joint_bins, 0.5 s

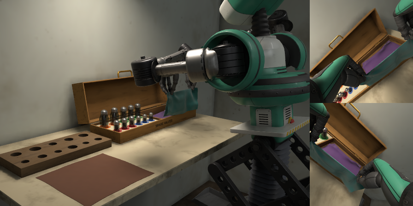R joints -21 128 20 120 82 -33 52, 510 -240 954, -1 1 -100, 98 18 0, 0, tips 17 41 125, 22 53 126, 4 51 126, -13 47 122, -27 49 109. L joints 86 20 -77 107 44 -95 77, 495 -43 956, 1 0 -100, -100 3 -1, 0, tips 15 -37 125, 20 -50 125, 4 -50 126, -12 -47 122, -28 -49 109. Torso joints 226. Base. Camera -423 1065 1209, 66 -72 -21, -73 -68 2

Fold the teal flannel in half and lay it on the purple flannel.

129 128 128 129 127 128 129 0 128 128 128 128 128 128 128 128 128 128 128 128 128 128 128 128 128 128 129 128 127 129 1 128 128 128 128 128 128 128 128 128 128 128 128 128 128 128 128 128 128 128
